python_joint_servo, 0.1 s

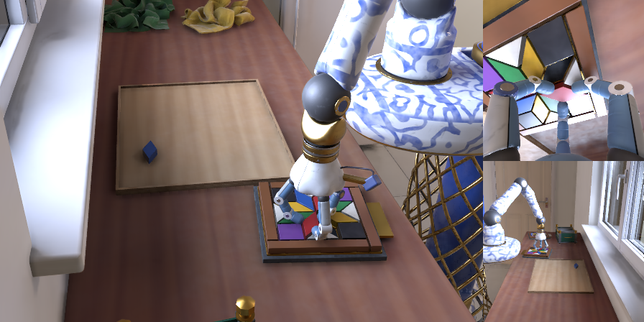R joints -55 45 -13 112 23 25 -4, 359 302 27, 0 1 -100, 86 50 0, 31, tips 0 -24 132, 20 11 132, -21 11 132. Torso joints 566. Base. Camera 640 1050 667, -17 -82 -54, -98 18 3
arm.servo_j([-0.966, 0.792, -0.219, 1.956, 0.394, 0.434, -0.078])
arm.gripper.move(0.031)
arm.move_thumb(0.000, -0.024, 0.132)
arm.move_index(0.020, 0.011, 0.132)
arm.move_middle(-0.021, 0.011, 0.132)
torso.move(0.566)
base.move(0.000, 0.000, 0.000)

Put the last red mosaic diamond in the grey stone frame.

arm.gripper.move(0.029)
arm.move_index(0.019, 0.011, 0.132)
arm.move_middle(-0.020, 0.011, 0.132)
